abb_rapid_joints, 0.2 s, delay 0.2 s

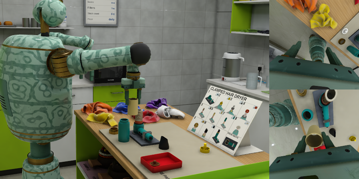R joints 108 44 -110 114 -112 92 -40, 414 -192 235, 0 -1 -100, 99 -17 0, 51. L joints 117 62 -109 123 132 -104 107, 375 270 286, 0 0 -100, 26 -96 0, 86. Torso joints 422. Base. Camera -486 -1582 647, 54 82 -21, 84 -54 3
T_ROB_R: MoveAbsJ [108.5,44.1,-110.2,114.5,-112.0,92.5,-40.2], vmax, fine, tool0;
T_ROB_R: g_MoveTo 51.0;
T_ROB_L: MoveAbsJ [116.5,61.8,-108.6,123.3,132.5,-103.5,107.1], vmax, fine, tool0;
T_ROB_L: g_MoveTo 85.6;
Set_torso [422.3];
Set_base [0.0,0.0,0.0];

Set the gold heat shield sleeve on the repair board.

T_ROB_R: MoveAbsJ [96.2,46.0,-114.7,115.1,-121.7,81.8,-33.6], vmax, fine, tool0;
T_ROB_R: g_MoveTo 47.0;
T_ROB_L: MoveAbsJ [116.5,61.7,-108.6,123.3,132.5,-103.6,107.1], vmax, fine, tool0;
Set_base [-0.1,-0.1,0.0];
